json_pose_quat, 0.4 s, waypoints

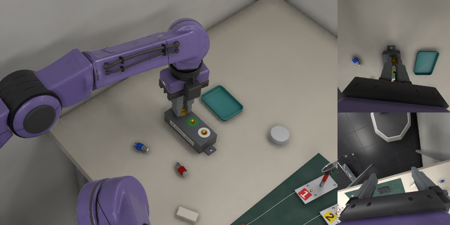R 357 -34 198, 0 0 -100, 0 100 0, 94. L 692 278 47, 0 0 -100, 99 -10 0, 15. Camera 220 -324 1021, 36 49 -79, 84 -55 4
{"right": {"position": [0.357, -0.034, 0.198], "rotation": [0.000, 0.000, -1.000, 0.000], "gripper": 0.094}, "left": {"position": [0.692, 0.278, 0.047], "rotation": [0.002, 0.742, 0.671, 0.000], "gripper": 0.015}}

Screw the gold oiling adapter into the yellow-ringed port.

{"left": {"rotation": [0.002, 0.965, 0.261, 0.002], "gripper": 0.009}}
